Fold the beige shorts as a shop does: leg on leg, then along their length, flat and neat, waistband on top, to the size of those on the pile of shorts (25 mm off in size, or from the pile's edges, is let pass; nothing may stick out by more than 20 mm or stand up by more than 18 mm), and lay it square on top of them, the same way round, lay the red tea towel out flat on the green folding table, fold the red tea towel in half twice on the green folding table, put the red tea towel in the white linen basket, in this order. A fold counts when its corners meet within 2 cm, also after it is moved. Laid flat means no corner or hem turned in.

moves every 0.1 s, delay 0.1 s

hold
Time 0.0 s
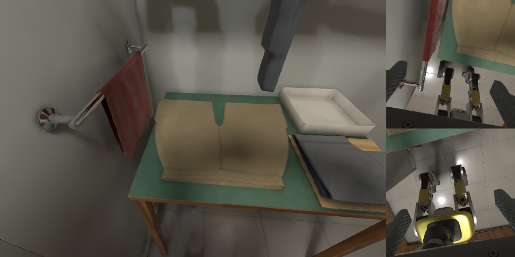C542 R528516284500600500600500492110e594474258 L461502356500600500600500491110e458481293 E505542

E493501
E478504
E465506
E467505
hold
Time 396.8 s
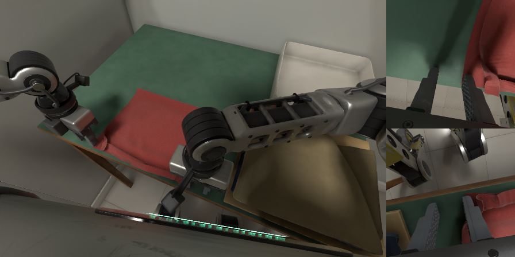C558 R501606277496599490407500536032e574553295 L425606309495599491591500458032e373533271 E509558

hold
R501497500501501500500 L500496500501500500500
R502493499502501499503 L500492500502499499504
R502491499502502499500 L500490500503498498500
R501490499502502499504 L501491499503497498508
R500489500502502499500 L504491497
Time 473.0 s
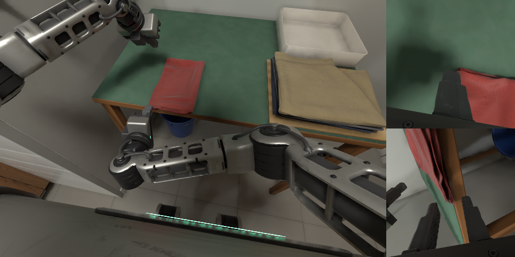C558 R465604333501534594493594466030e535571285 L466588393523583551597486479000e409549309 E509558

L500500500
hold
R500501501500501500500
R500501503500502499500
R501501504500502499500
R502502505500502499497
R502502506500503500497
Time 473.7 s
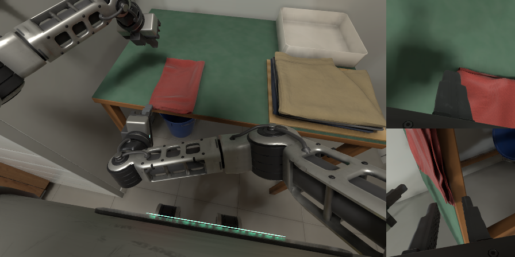C558 R465605334503534594493594466030e534571285 L466588393523583551597486479000e409549309 E509558

R502501506500503500500
R502501506
R502501507500501499500
R502500507
R500499505
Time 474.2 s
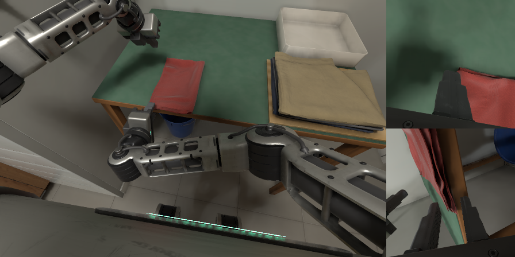C558 R466606337507534594493594466027e533571285 L466588393523583551597486479000e409549309 E509558

hold
R500500501
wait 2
R500500501
R501499502
R501499502
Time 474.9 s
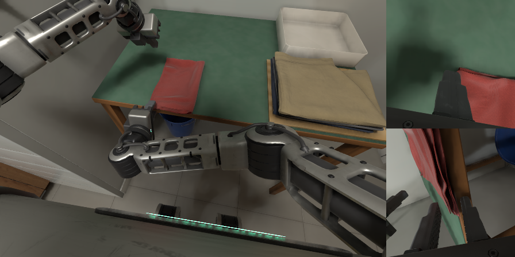C558 R466605339507534594493594466027e533570285 L466588393523583551597486479000e409549309 E509558

hold
hold
R500500501
hold
R500500501
hold
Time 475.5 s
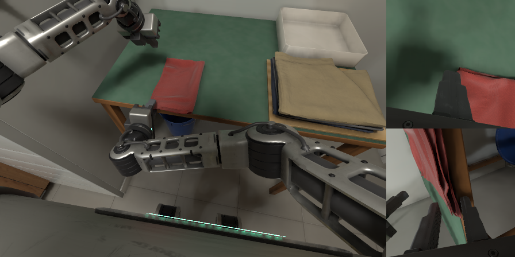C558 R467605340507534594493594466027e533570285 L466588393523583551597486479000e409549309 E509558

hold
hold
R500500501
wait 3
R500499501
hold
hold
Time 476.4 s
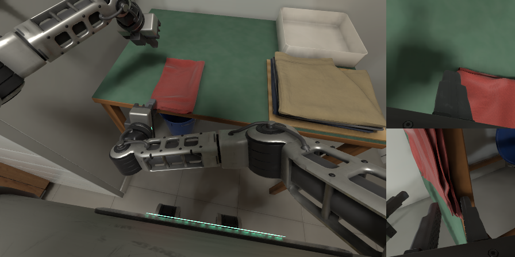C558 R467605340507534594493594466027e533570285 L466588393523583551597486479000e409549309 E509558

hold
R500500501500500500495
R500500500
hold
R500499500501500500494
hold
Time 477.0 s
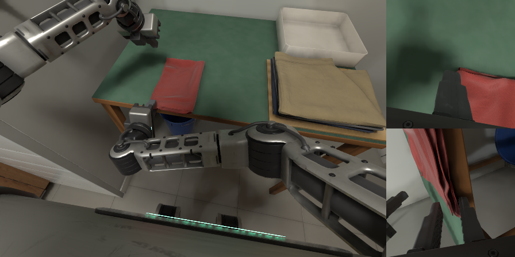C558 R467605340507535594493594466023e533570285 L466588393523583551597486479000e409549309 E509558

hold
R501500501500500500495
hold
R501500501500500500496
R500501500
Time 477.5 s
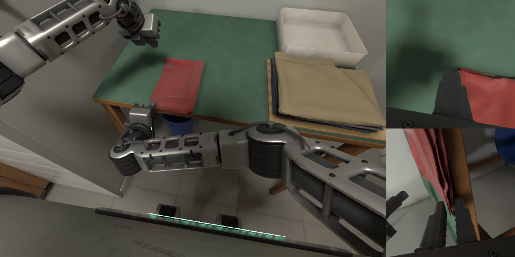C558 R467605340507535594492594466013e533570285 L466588393523583551597486479000e409549309 E509558

R500502500501500500497
hold
R500503500
hold
R500502500499500500500
